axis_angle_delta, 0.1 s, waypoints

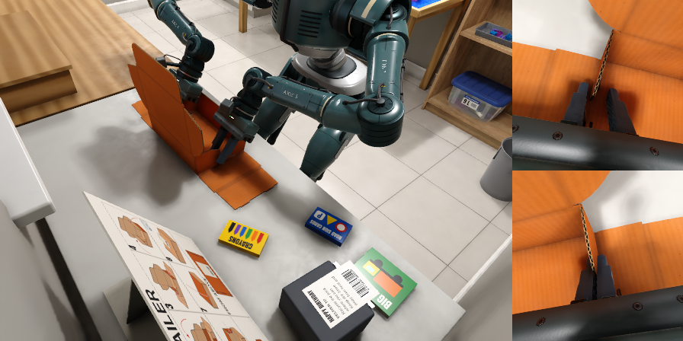R 480 -115 27, 59 -1 -81, -2 -100 0, 2. L 477 109 34, 62 -1 -79, -2 -100 0, 26. Base. Camera 861 638 653, -49 -49 -72, -74 67 5

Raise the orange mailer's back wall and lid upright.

right position: 0.0 0.0 -0.2; rotation: 0.35 0.93 0.09 0.7; gripper: 0.0
left position: -0.9 0.0 -0.1; rotation: 0.10 0.18 -0.98 0.3
base: 0.0 0.0 0.0
